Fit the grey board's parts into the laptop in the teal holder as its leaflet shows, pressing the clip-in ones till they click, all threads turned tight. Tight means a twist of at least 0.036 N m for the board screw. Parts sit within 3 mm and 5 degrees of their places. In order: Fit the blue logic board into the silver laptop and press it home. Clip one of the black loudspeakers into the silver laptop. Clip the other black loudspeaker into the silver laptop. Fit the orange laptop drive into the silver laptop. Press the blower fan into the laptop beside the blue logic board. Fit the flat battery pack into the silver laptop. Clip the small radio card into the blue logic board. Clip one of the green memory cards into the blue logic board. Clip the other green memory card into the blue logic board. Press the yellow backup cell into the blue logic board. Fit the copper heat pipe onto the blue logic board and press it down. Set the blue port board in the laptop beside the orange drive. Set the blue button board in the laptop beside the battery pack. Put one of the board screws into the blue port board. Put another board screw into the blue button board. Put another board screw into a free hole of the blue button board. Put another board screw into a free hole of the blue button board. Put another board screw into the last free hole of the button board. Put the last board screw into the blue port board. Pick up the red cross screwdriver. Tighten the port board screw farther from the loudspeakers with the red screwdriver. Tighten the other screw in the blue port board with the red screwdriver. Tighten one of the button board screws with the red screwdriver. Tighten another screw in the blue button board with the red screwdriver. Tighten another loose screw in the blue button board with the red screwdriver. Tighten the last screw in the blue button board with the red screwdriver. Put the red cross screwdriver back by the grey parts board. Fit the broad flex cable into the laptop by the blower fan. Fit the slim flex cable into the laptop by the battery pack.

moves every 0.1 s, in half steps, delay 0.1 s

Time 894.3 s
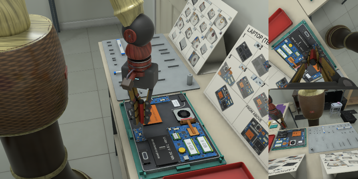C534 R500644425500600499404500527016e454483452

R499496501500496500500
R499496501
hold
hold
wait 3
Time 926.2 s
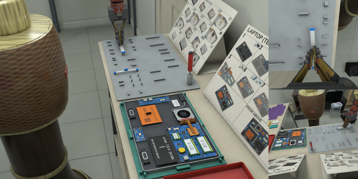C534 R475660596500600500402500479001e443497557

R530462410
R539474386
R543488373
R543494370
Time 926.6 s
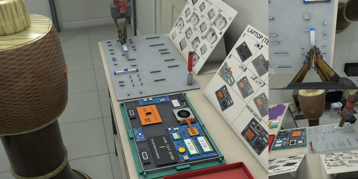C534 R480653579500600501402500478001e446489545

R543498370
R545496371497500497500
R542498372
R543498370
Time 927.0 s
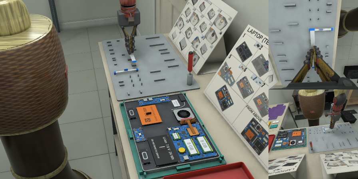C534 R490652553499600501402500479001e453486530

R543498370
R546498370
R546498370
R544498369
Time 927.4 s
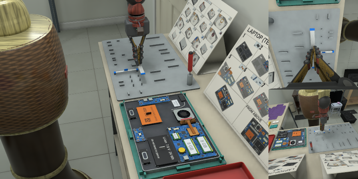C534 R499652527500600501402500479001e460486513

R545496371
R545496371
R543498370
R544498369
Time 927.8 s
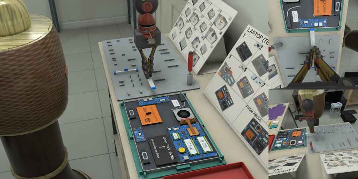C534 R508652500500600501402500479001e465487496

R543500373
R542500380
R537502394496500499500
R531504411
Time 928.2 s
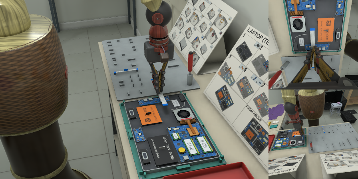C534 R517653474500600501402500479001e468490480

R524508431
R518510449
R510514469
R507514481
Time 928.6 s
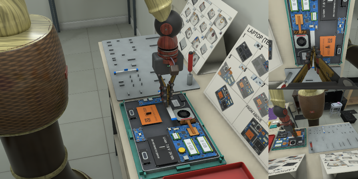C534 R522655459500600500402500479001e470494471

R501512493
R500506500
R497504503
hold
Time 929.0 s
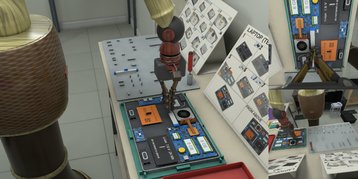C534 R523658456500600500402500479001e472497469

R499500501
hold
hold
hold
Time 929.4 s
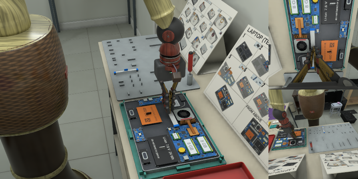C534 R523659456500600499402500479001e472497469

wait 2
R497496503
R496496504
hold
R497496503
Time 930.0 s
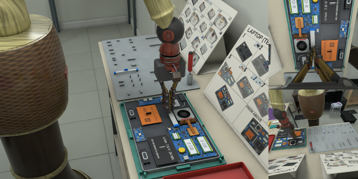C534 R523658457500600499402500479001e472497469

hold
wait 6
R497502500501500501500
R499506499
R499508499
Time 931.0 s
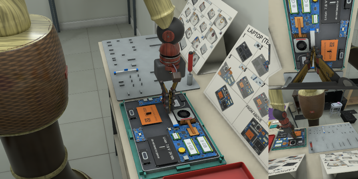C534 R523659457499600500402499479001e472498469

R500504500
R499504501
R499504501
R497504500
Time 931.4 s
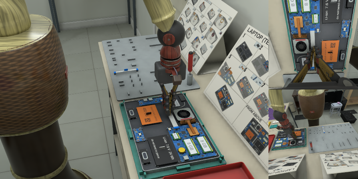C534 R524661457499600500402499479001e473499469

R497504500
R497506500
R499510501
R499512501
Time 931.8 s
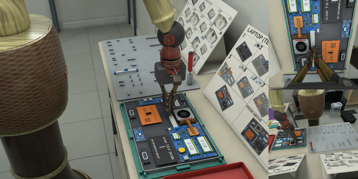C534 R524661457499600500402499479001e473500469

R499516501
hold
hold
R499510501501500499510
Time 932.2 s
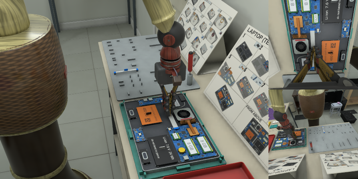C534 R524662457499600500402499479001e474501469

R499506501501500499506
hold
R499504501
R497504500
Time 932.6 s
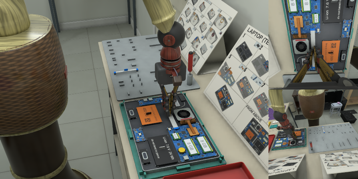C534 R524661457500600500402500479008e474500469

hold
hold
hold
R494490500
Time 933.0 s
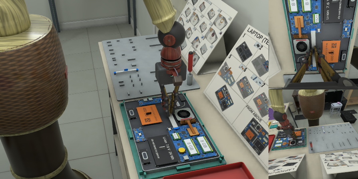C534 R524661457500600500402500479011e474500469

R493474504500500500503
R482460525500508500500
R469454553500518500500
R454464583500534500500
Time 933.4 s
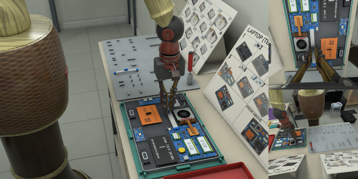C534 R522657460500600501402500482012e471496470

R446478603499548501500
R444492606500558503500
R446496603501564501500
R448498599501570501500
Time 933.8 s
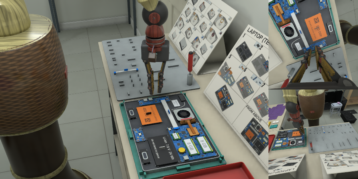C534 R512653480500600500401500517015e467489482

R449496598501572501500
R446498598503572500500
R448498599501572499500
R448498599501570501500
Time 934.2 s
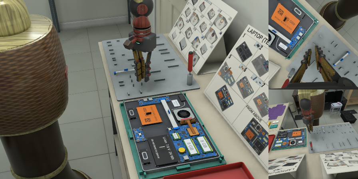C534 R501653500500600500422500563015e463485495

R448498599501568501500
R449502595501562501500
R454502589503552500500
R460502575503540500500
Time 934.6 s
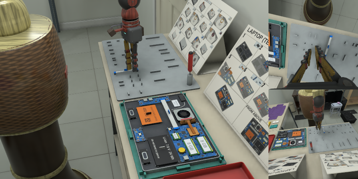C534 R491653521500600499459501591015e459484510

R465504560503530500500
R474506545503520500500
R484508532501512501500
R492508517501506501500
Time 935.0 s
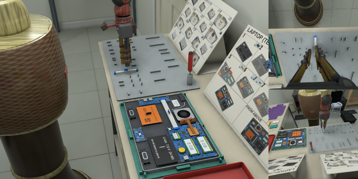C534 R485654533501600499477501597015e455485519

R496508507
R497506500
hold
hold
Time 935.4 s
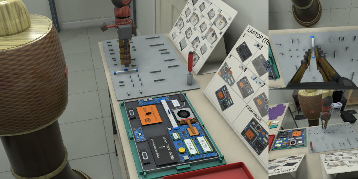C534 R484656535500600499479501598015e456486522

hold
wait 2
R500498494
R498498493
hold
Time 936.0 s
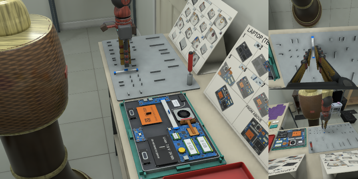C534 R484657534500600499479501598015e456487521

hold
hold
hold
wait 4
R497504500
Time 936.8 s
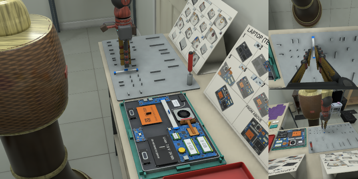C534 R484657534500600499479500598015e456487521

R496510499
R496518499
R496522499
R496520499
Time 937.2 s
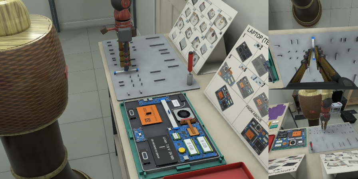C534 R484660534500600499479501598015e457489522

R499512499
R499504499
R499502499
hold
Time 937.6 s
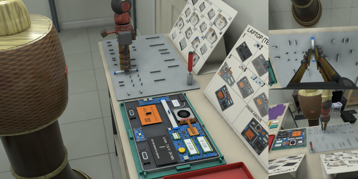C534 R483663534500600499479501598015e459492523

hold
R500496497500500500485
hold
hold
hold
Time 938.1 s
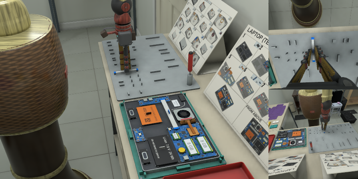C534 R484663534500600499479501598014e459492523

hold
hold
hold
hold
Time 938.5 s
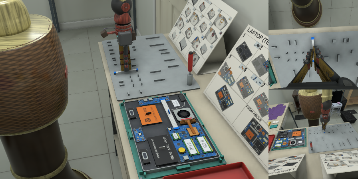C534 R484663534500600499479501598001e459492523

hold
hold
R497482497
R498466493
R505454472
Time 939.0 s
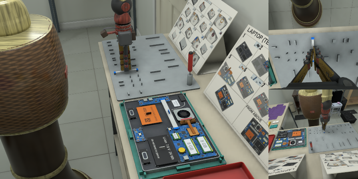C534 R484662534500600499479501598001e458491523

R513454443
R523464409
R529478385
R532490370
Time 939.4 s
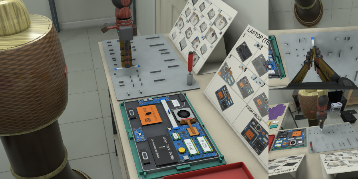C534 R486654524500600500479500598001e457484513

R533494369
R532496368
R532496368
R532498368
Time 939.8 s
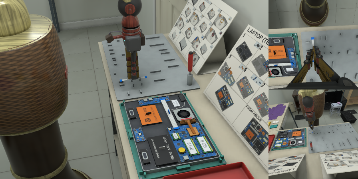C534 R493653498500600501479499598001e460483495

R535498367
R535498367
R535498367
R533498372
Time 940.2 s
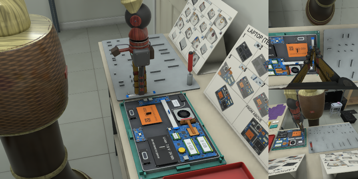C534 R501653471499600501479499598001e462485477

R529500379
R525502395
R522506413
R517508433
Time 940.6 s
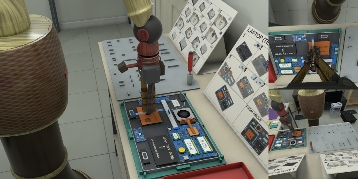C534 R507653446499600501479499598001e463489462

R513508449
R509512467
R504514482
R501510493
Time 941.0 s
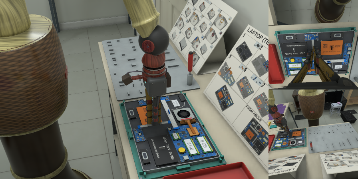C534 R510656434499600500479500598001e464493455

R499506499
R499502501
R499500501
R499498501
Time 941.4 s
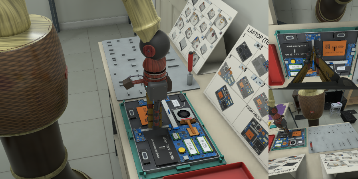C534 R510658433499600500479500598001e465495454

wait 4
R497496503
R497496506
hold
hold
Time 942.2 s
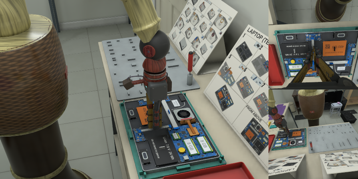C534 R511658433500600500479500598001e465495454

hold
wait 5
R497500503
R497506503500498503500
R497508503
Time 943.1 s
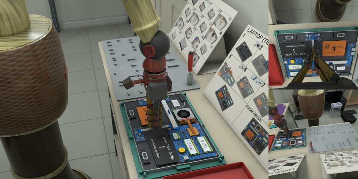C534 R511658434500600500479500598001e465496454

R499506501
R497506503
R496504502
R497504503
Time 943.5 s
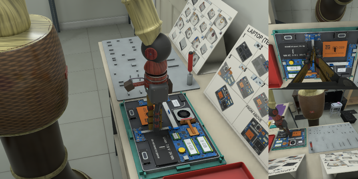C534 R511661434498600500478500598001e467498454

R499504501
R499504501
R499508501
R499510501
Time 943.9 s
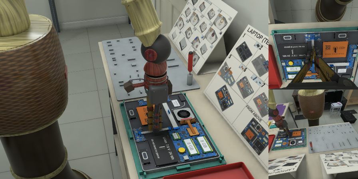C534 R510661434498600500478500598001e467498454

R499512501
R499512501
hold
hold
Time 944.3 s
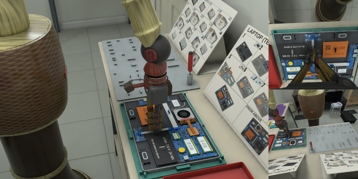C534 R510662434498600500478500598001e467499454

R499508501500500500510
R499504501500500500506
hold
hold
hold
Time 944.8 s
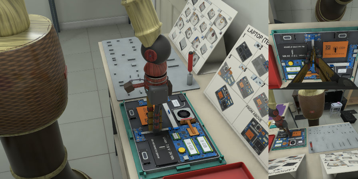C534 R511662434498600500478500598002e467499454

hold
hold
hold
R499492501
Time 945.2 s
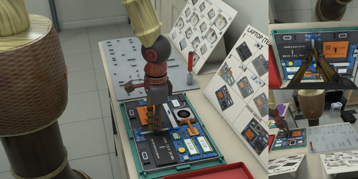C534 R511662434498600500478500598011e467499454

R499476501500500500540
R499450501500500500540
R496428502500500500540
R494412503500500500540
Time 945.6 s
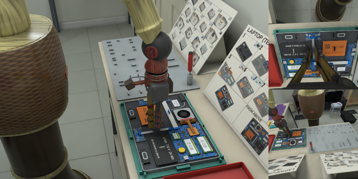C534 R511658434498600500478500598012e466495454

R496404502500500500540
R499404501500500500540
R499410501499500501540
R499424501500500503540
